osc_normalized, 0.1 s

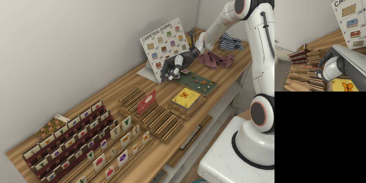R 551 -136 978, -24 91 -34, 89 6 -46, 3, tips 21 49 176, 22 84 179, 9 62 106, -14 57 94, -30 56 85. Base. Camera 62 594 1634, 53 -55 -65, -74 -67 -3

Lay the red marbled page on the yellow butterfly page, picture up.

[0.014, 0.097, 0.016, 0.014, -0.134, -0.076, 0.95, 0.000, 0.000, 0.000, 0.000, 0.000, 0.000, 0.000, 0.000, 0.000, 0.000, 0.000, 0.000, 0.000, 0.000, 0.000, 0.000, 0.000, 0.000]
